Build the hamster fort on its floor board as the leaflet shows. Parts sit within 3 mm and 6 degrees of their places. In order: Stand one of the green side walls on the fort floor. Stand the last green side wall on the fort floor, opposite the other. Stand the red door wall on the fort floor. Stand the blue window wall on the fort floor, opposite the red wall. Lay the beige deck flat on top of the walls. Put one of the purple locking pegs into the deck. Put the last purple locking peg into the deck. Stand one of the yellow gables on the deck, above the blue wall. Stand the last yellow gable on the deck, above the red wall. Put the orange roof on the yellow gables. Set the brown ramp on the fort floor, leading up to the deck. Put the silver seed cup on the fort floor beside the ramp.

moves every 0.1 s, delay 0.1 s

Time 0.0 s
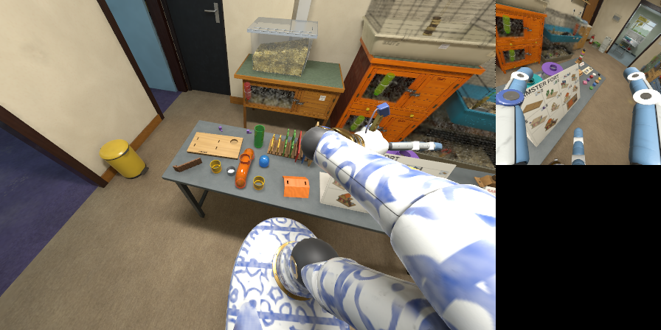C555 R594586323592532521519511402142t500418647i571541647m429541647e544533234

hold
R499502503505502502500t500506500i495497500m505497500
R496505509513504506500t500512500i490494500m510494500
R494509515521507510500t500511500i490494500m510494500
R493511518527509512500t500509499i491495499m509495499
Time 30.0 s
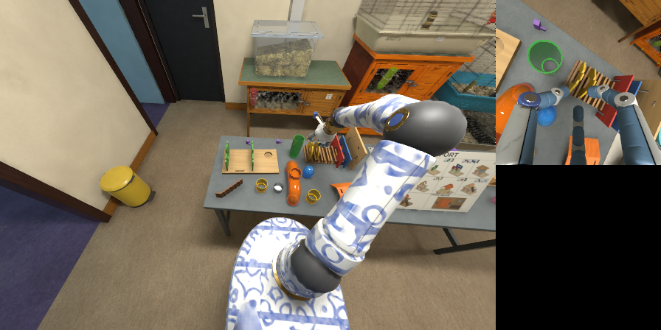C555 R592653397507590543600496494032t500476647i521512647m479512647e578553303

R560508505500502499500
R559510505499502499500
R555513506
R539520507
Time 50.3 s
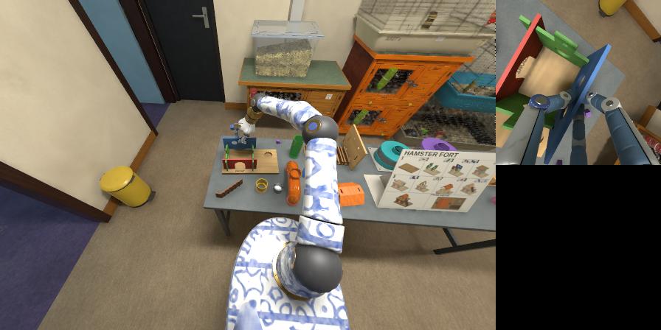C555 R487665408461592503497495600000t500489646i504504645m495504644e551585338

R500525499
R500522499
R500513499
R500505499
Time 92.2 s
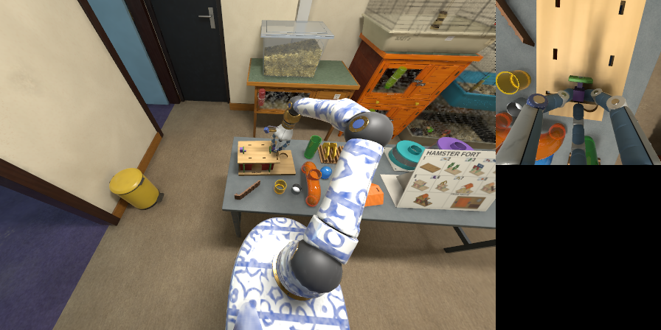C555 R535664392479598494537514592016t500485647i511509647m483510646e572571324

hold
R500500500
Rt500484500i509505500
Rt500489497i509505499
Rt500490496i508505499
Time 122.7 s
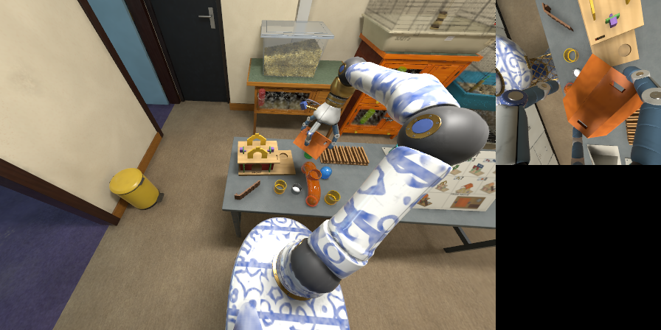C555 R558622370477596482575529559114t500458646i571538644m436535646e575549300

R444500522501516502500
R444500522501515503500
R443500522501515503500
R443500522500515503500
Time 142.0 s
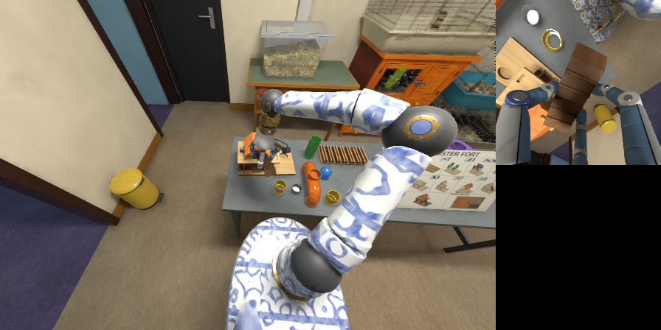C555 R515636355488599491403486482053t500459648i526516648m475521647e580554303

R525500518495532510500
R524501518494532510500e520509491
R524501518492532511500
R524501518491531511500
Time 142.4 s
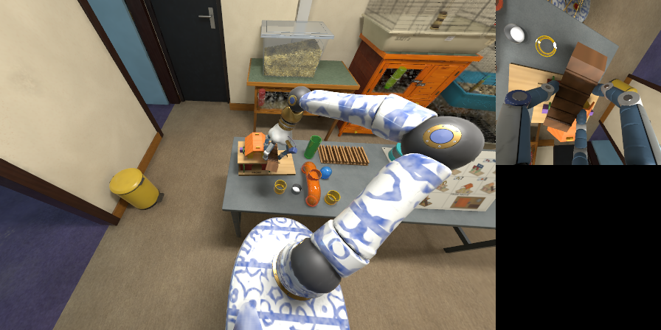C555 R525636363469595493409472531053t500459648i527516648m475521647e588558300

R524500518490530511500
R523500517488529511500
R523501517486529512500
R523501518485528512500
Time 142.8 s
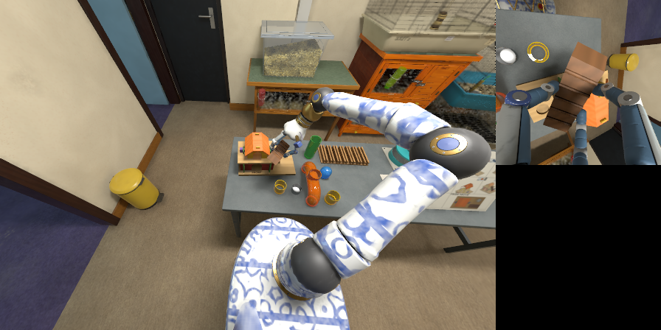C555 R534636370451587495437469571053t500459648i527516647m475521647e594563299

R524501518484527511500
R523502517483527512500
R523505517482526512500e513523507
R523512517481524512500
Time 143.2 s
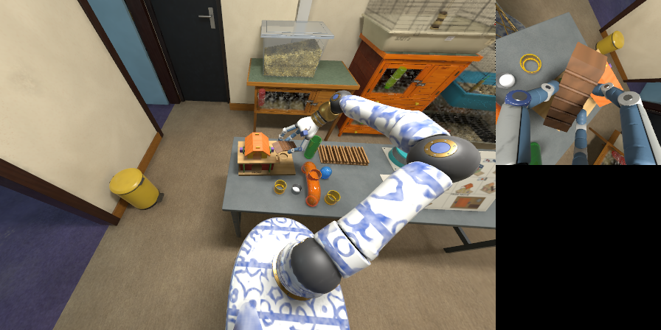C555 R544636378435576498476482595053t500459648i527516647m475521647e599571302

R518531514484518510500
R512550509489512507500
R506559505494507503500
R502559501
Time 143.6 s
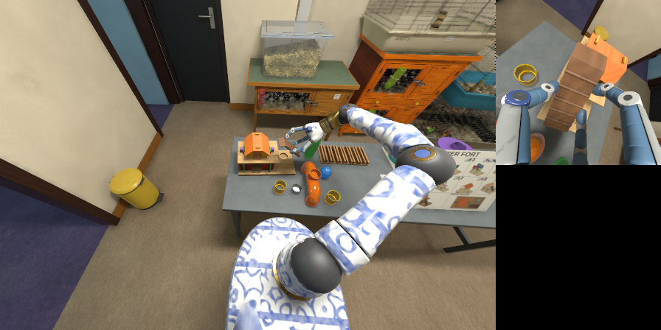C555 R550652383425566499500502600053t500459648i526516647m475521647e603585307

R499551500
R500538500
R501521500
hold
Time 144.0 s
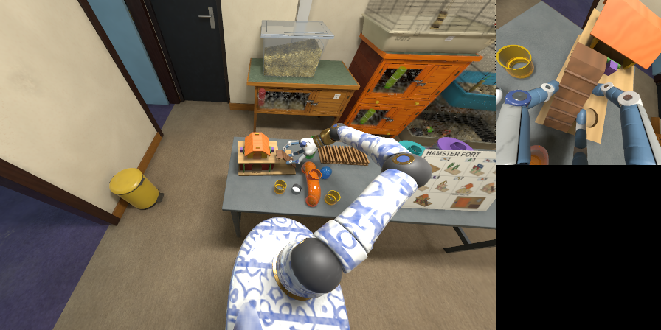C555 R550671383425566499501503600053t500459648i526516647m475521647e604594310

hold
hold
hold
hold
R500500502497500501500
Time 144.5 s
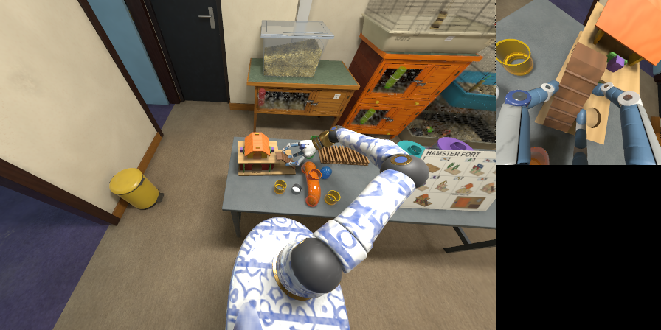C555 R550672383425567499501503600053t500459648i527516647m475521647e604594311

R501501504495500501500
R500503504
R500504501
R500506500499500500500
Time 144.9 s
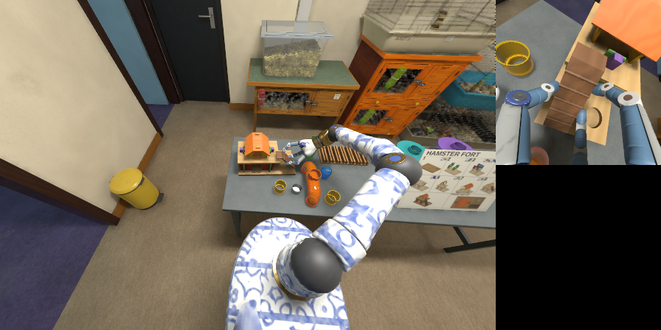C555 R550673385425566496501507600053t500459648i527516647m475521647e602596313

R500509500e501509502
R500510500
R501509500
R500505500
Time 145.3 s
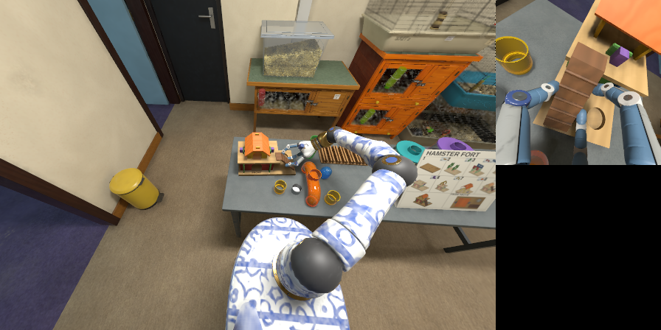C555 R550676385425566496501508600053t500459648i526516647m475521647e602600314

hold
R500500499
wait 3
Rt500488499i514508500m486508500
Rt500481498
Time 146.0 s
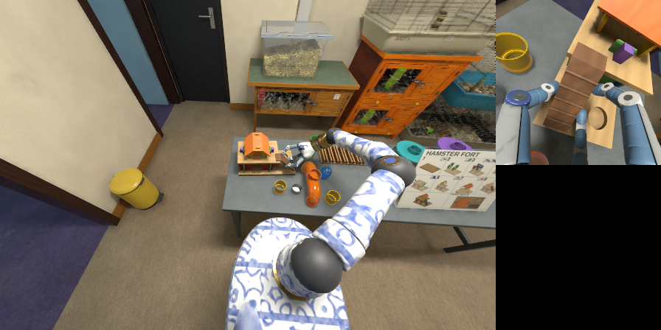C555 R550677385425566496501508600053t500459648i527516648m475521647e603600314

Rt500476497i515508500m486508500
Rt500494499i510506499m491504499
Rt500509500i502501499m497498499
Rt500514501i498499499m500495499
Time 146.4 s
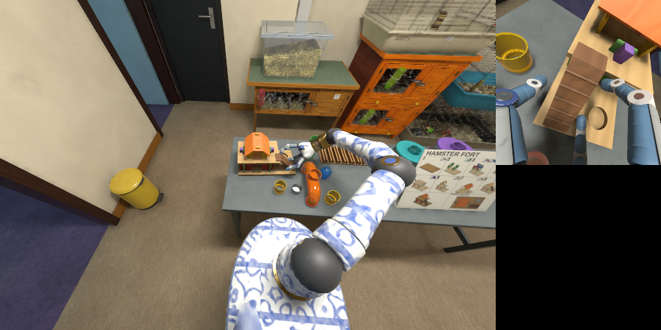C555 R550677384425566496501508600088t500441646i542524647m460529647e603600314

Rt500510501m501495500
Rt500505500
Rt500503500
hold
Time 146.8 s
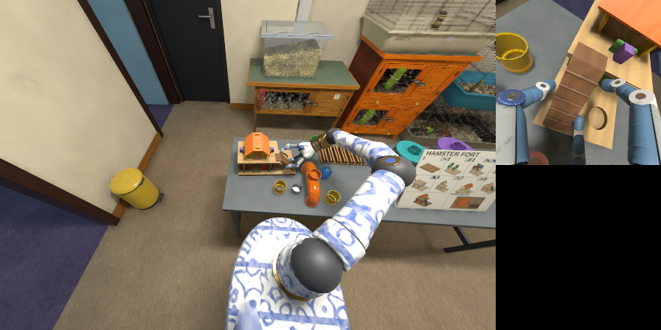C555 R550677385425566496501508600075t500455647i540523646m461523647e603600314

hold
Rm500499500
R501498500t500503500i498499500m502498500
R508486500501500500500t500505500i493496500m504497500
R515471497502499498500t500505500i496498500
R515460485506495490500t500505500i496498500m504498500
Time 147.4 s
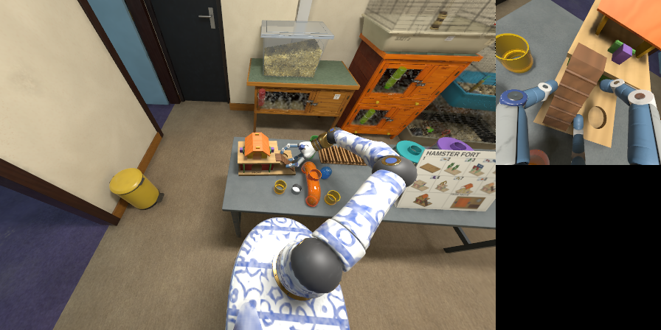C555 R553674384425566496501507600068t500458647i536521647m463521647e603596312

R510456471511490481500t500505500i496498500m504498500
R506463458513486476500m504498500e490427459
R505476450513484473500t500507498i491495498m509495498e482431456
R505496448511482473500t500501500i499499500m502499500
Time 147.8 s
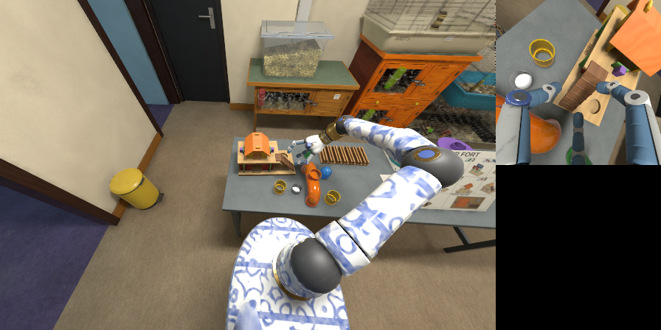C555 R558658371447585499486492599058t500464647i532519647m467519647e599567296

R504514449509481472500
R503532456507481473500i502501501m498501501
R503542466505483476500
R501540480503489484500
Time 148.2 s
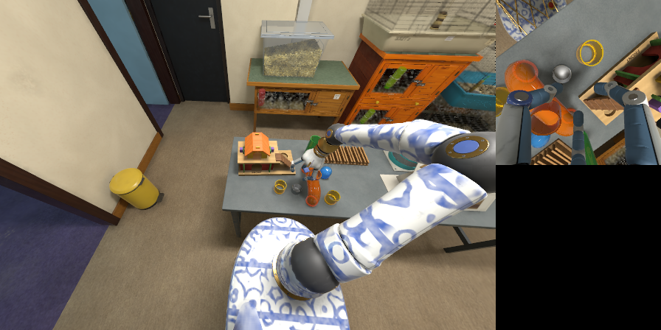C554 R561667351483599503457490590055t500465647i531518647m469518647e586551291

R499533490501494492500
R499519496500498497500
hold
R500500500
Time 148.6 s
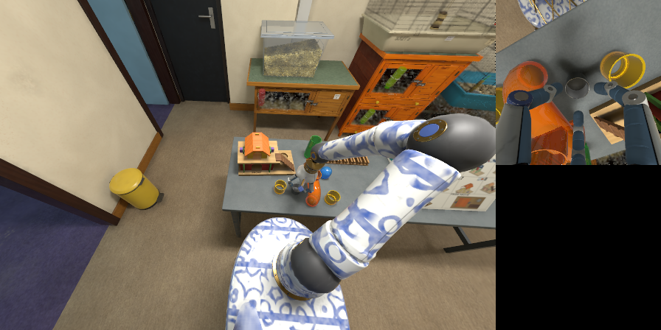C555 R561679347494600504449494586055t500464647i531518647m469518647e582551297

hold
R500502501
R501512501
R501523502
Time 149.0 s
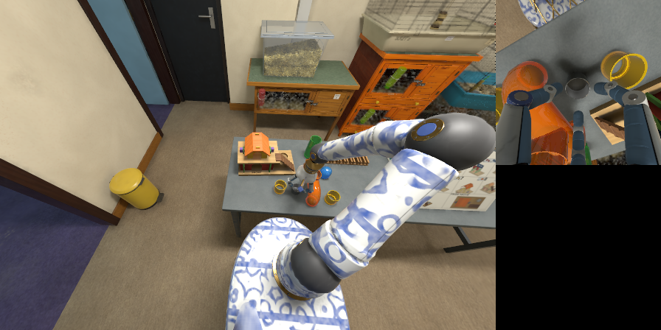C555 R561680347494600504449494586055t500464647i531518647m469518647e582553299

R500526502
R499521501
R499511500e501507508
hold
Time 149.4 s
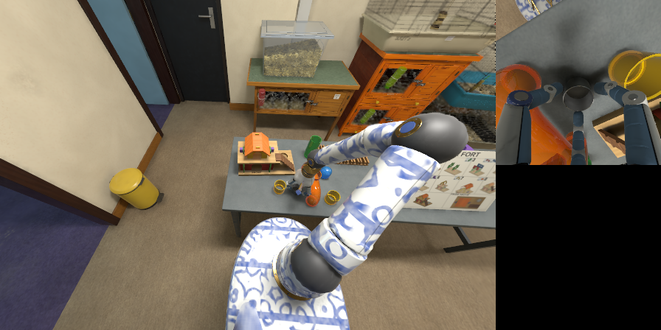C555 R561689348494600504449494586055t500464647i531518647m469518647e582558305

R501500499
hold
R500500500
hold
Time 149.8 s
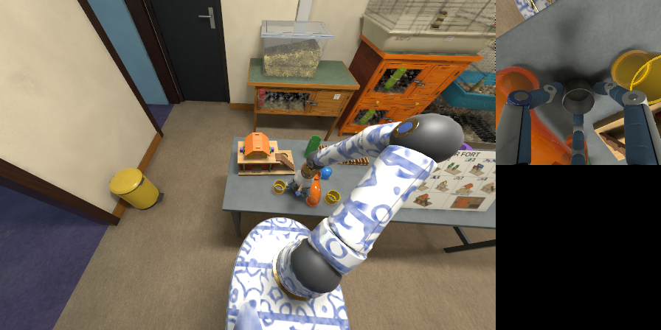C555 R561690348494600504449494586055t500464647i531518647m469518647e583558305

Rt500507500i494496500m506496500
hold
hold
Rm503498500
Rt500504499i495498499m505498499
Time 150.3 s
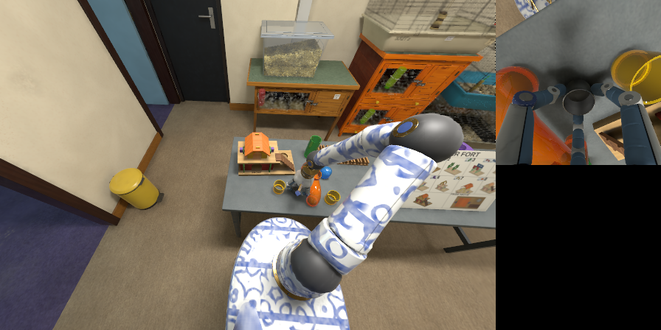C555 R561690348494600504449494586044t500470647i526515647m474515647e583558305

Rt500505499i494497499m507497499
Rt500507499i492496499m508497498
Rt500507498i491495498m509496497
Rt500507498i490495497m510495496
Rt500507497i489494496m511494495
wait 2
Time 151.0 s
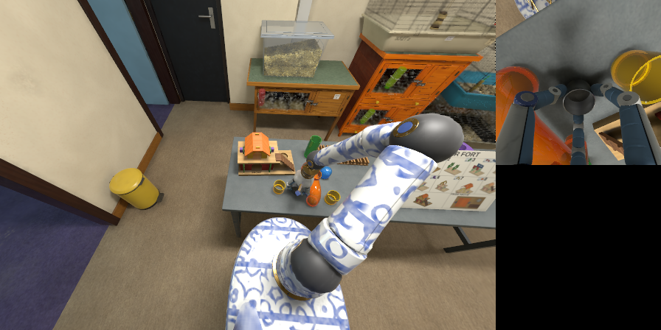C555 R561690348494600504449494586042t500471647i526515647m475515647e583558305

hold
R500485502500499500500
R499469505500497500500
R498457512500494500500
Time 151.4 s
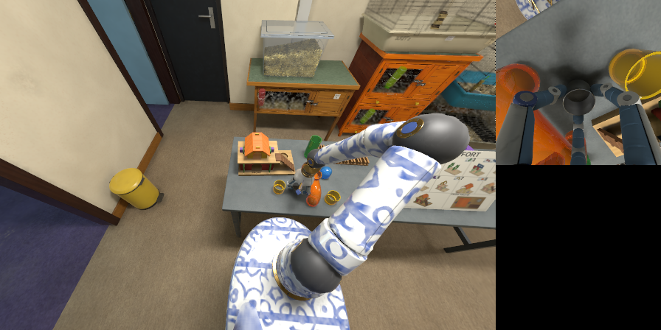C555 R561683349494600504448494585042t500471647i526515647m475515646e583555301

R497450519500491500500
R496446524500489500500e501489481
R496444524500488500500
R496445525499488500500
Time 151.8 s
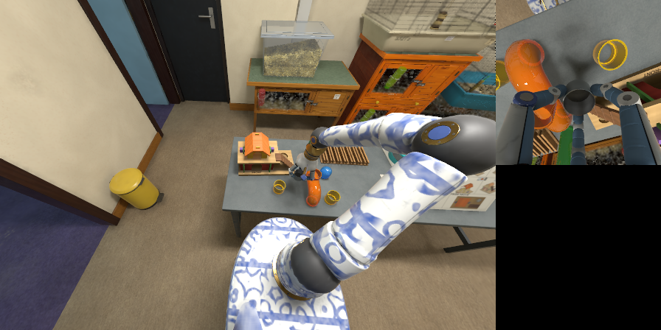C555 R559661358494600503436494576042t500471647i526515647m475515646e582549293

R495446526499488500500
R494449531500487501500
R493454537500486501500
R492466547500486500500e501519532
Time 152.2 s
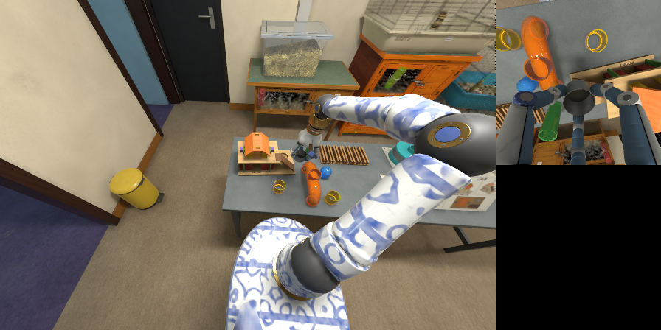C554 R557640370493600501422494563042t500471647i526515647m475515646e580549295

R491479554500487500500
R491494558500487500500
R490508557500486500500
R491528548501485500500
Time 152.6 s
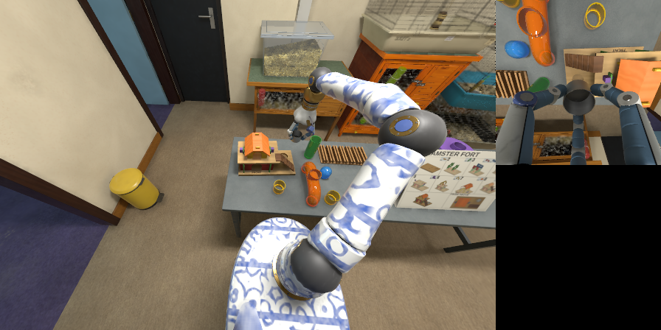C555 R553636393492600499411494546042t500471647i526515647m475515646e578563315

R494545534501485500500
R498555518501486500500e501536523
R499560508501487500500e507532515
R500561502501488500500e508529511
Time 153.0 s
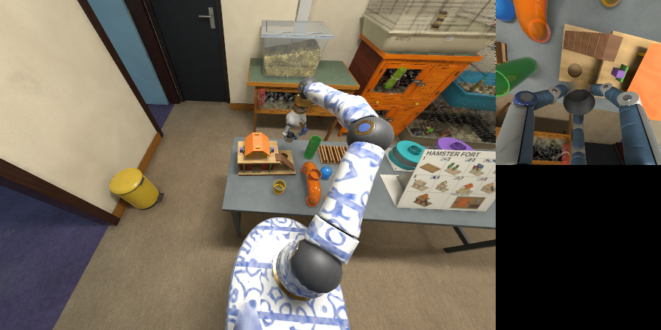C555 R551657402492600497404493527042t500471647i526515647m475515646e577579326

R500558500501489500500e506527510
R499549500501493500500e504524508
R499536500501497500500
R500520500
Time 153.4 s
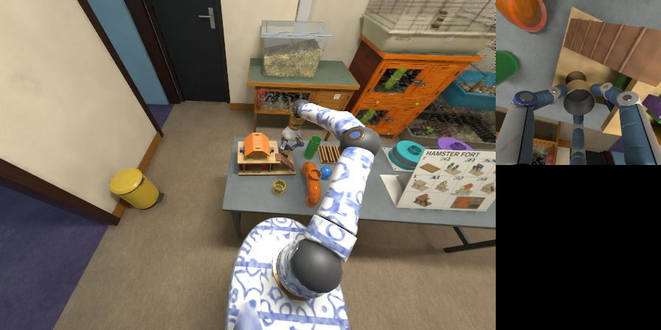C555 R551678402492600497402493516042t500471647i526515647m475515646e579589330

hold
hold
hold
hold
R501504499
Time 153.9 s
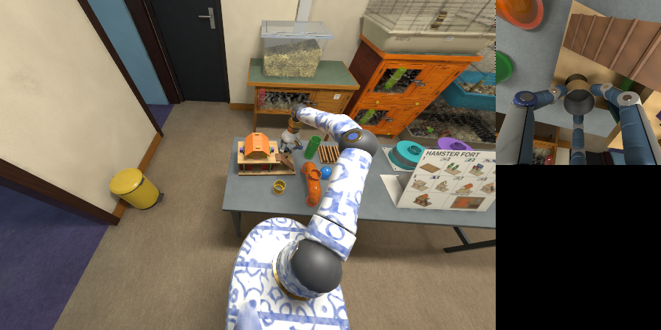C555 R551680403492600497402493516042t500471647i526515647m475515646e579590330

R501508499499499500500
R501511500
R500510500499500499500
R500510499
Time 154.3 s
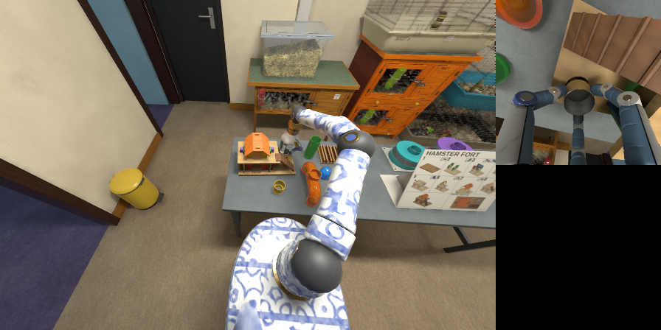C555 R551684402493600496401493516042t500471647i526515647m475515646e578592331

R499510499
R500511500
R500510500
R500507500t500500501i499499499m502499500
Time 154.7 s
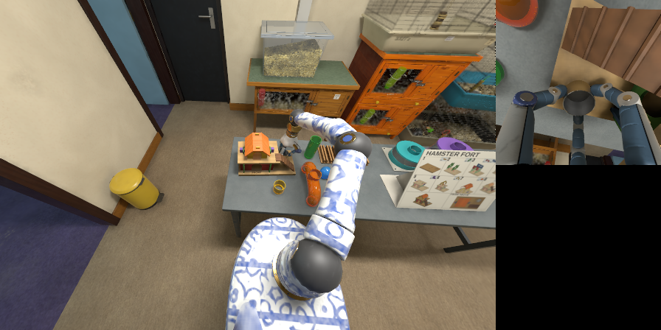C555 R551688402493600496401494516042t500472646i525515647m474515646e578594332

Ri499498499m504498500
Rm506497500
Ri498498499m509495499
R501499499t500503499i497498499m512494497
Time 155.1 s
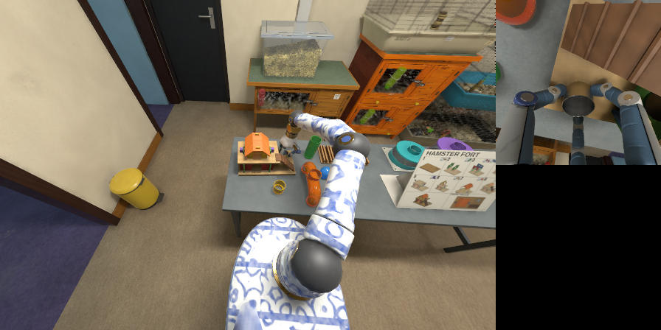C555 R551689403493600496401494516044t500470648i525514646m473515648e578595332

R501490499t500504498i496498499m514493495
R501482499
R500484499
Rt500502499i496500499m499501499
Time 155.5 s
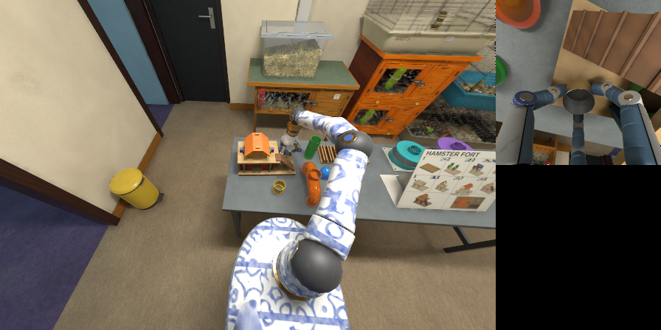C555 R551684402493600496401494516042t500470647i528514647m476514647e578592332

Rt500504499i493500499
Rt500505499i490500498m498502499
Rt500505499i489498498
R499502500502500497500t500505499i489495497m502499499
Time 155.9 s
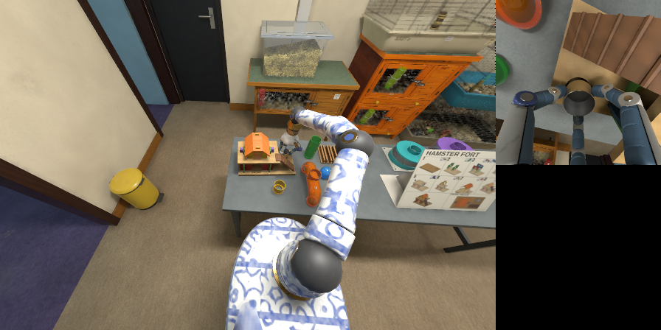C555 R551683402493600496401494516043t500472647i523518647m472516646e578592331

R498504500504500495500i492491497m506497499
R499506501504500496500
R500509500
R500511500t500500499i503497500m504499500
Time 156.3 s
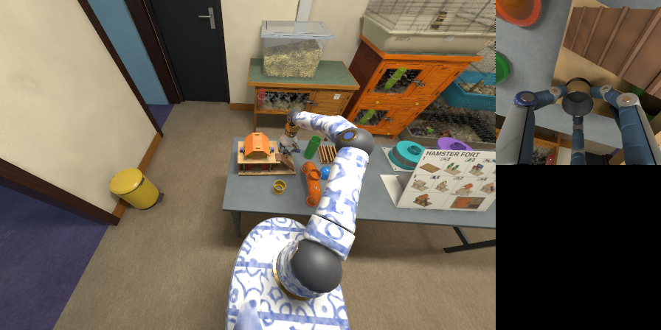C555 R551686403498600500401498516042t500471647i523516647m473515647e577590332

R500510500t500501499i505496499m506498500
R501507501t500502499i505494499m507497500
R500503500t500504499m507496499
Rt500506499i496495498m506495499
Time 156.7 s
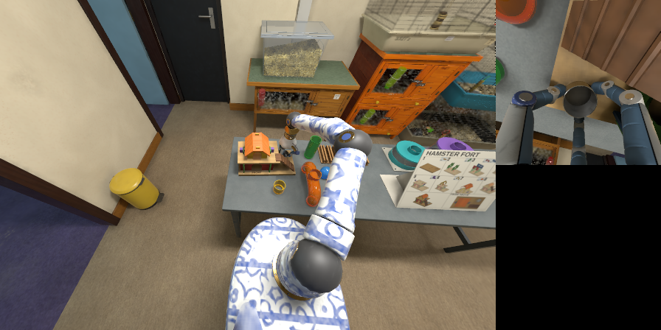C555 R551689403498600500401498516044t500470647i530512647m477515647e577592332

R500500500t500507499i490498498m503494498
R500498500
R500489500
R500481500t500502499i493501500m499500498e502492496
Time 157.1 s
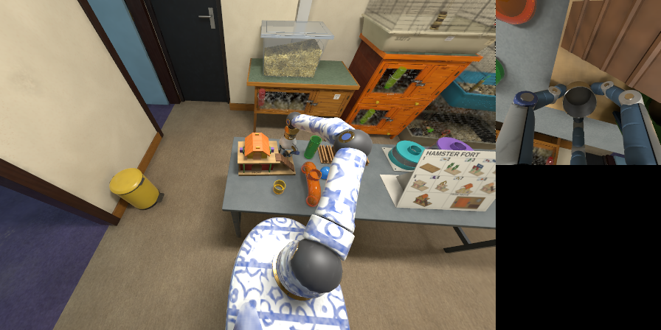C555 R551688403498600500401498516043t500471647i527514647m475514648e576591332

R500485499t500502498i491501499m500501497e502494497
R500494500t500503497i490500499m501501496e501499499
Rt500504498i490497498m504501497
Ri492493498m508500499
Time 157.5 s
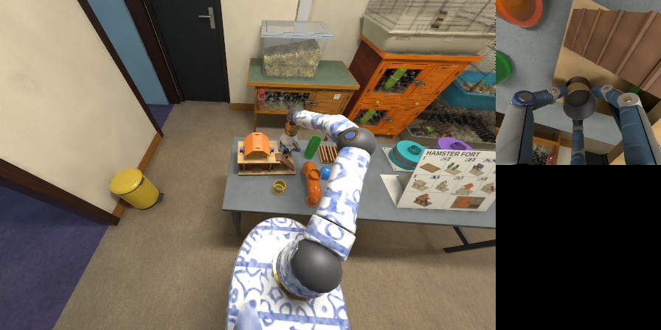C555 R551683403498600500401498516043t500471646i523518647m472515645e577589331

R500500500499500500500t500504500i495490497m511498500
R501502500494500501500
R501505501489501502500
R501506501486501503500t500502500i500500499m500497500
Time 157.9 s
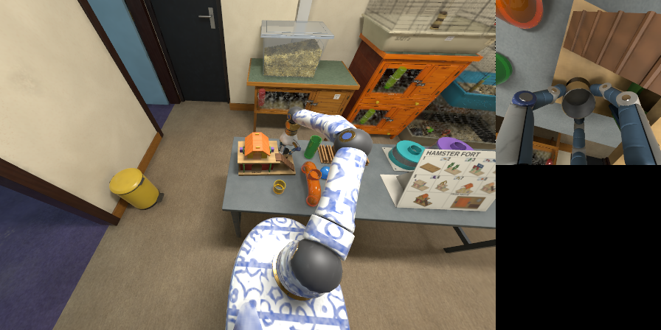C555 R551684403496600492401498516042t500470647i525513647m476516647e575594334

R500507500486501503500t500504499i498502498m499496500
R500508499491500502500t500506499m499494500
R500509500t500508498i496501497m501494499
R500506500t500508498i496499498m503494498
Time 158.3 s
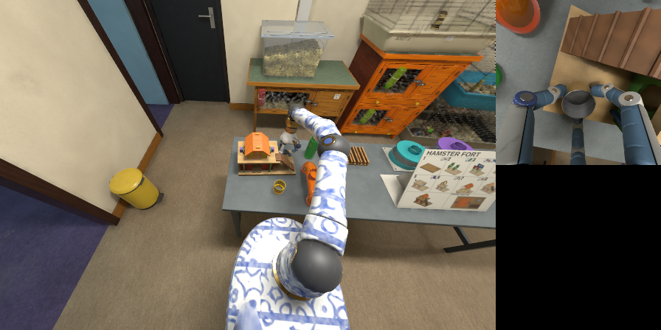C555 R551687402493597479401497517043t500472647i525516646m473513647e569603338

R500504500i496496499m506495498
hold
hold
R500492499
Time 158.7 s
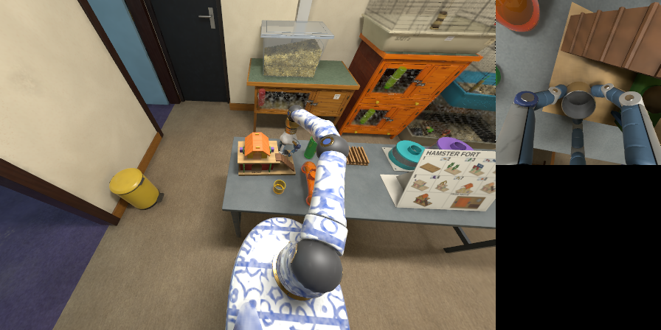C555 R551688403493598479401497517042t500472647i525516646m474513646e569603338

R500483499
R500485499t500500499i499498501m503501500
R500493500t500499499i499496501m505502499
Ri499494501m508502498
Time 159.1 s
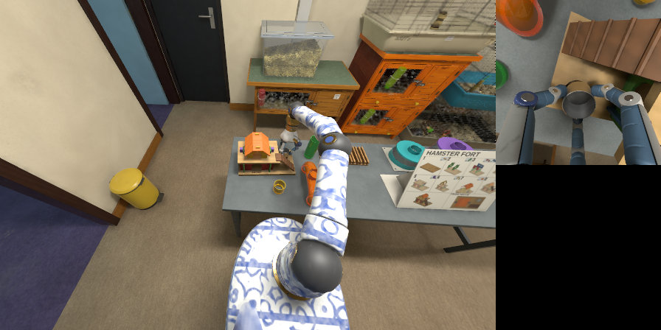C555 R551683402494598479401497517044t500471647i526515647m474515647e569600338

Rt500501499i496494500m509500497
R500501500501500500500t500503499i494495498m508498497
R501505500507501498500t500505500i491497497m505495498
R501508499513501498500
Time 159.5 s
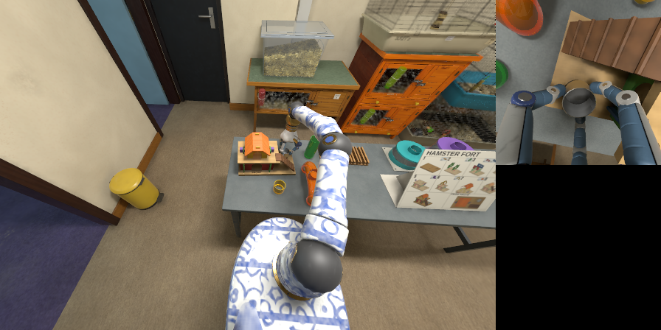C555 R551684402495598483402498517042t500470647i527512648m478516646e571598336

R500509498510500499500
R500509499
R499509501t500504499i497502498m498498501
R500507500t500505498i496503497m498497501
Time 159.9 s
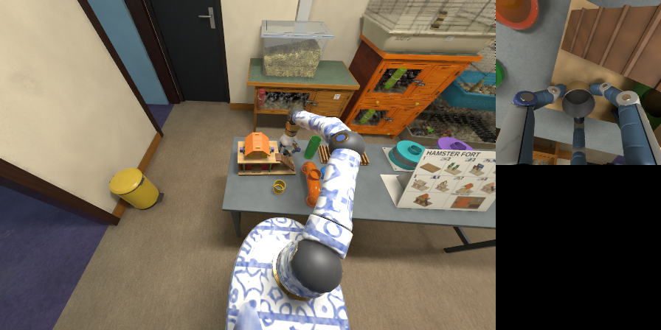C555 R551688402495600491402497517043t500470647i526514647m475515647e574595334

Rt500506497i495503497m498496501
Rt500507496i495501497m499495500
Ri495498498m501494499
Ri496494499m502493499
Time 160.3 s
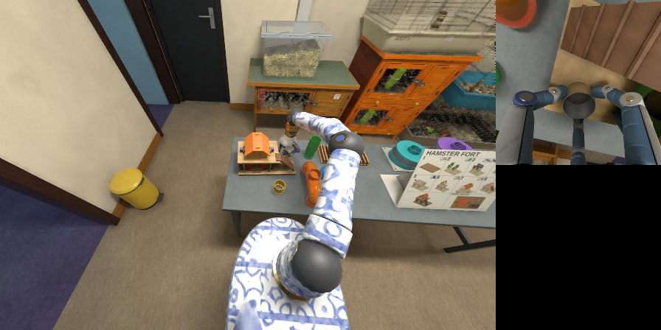C555 R551688403495600492402497517042t500472645i524518645m474515647e574596334

hold
R501505500
R501507500
R501507499
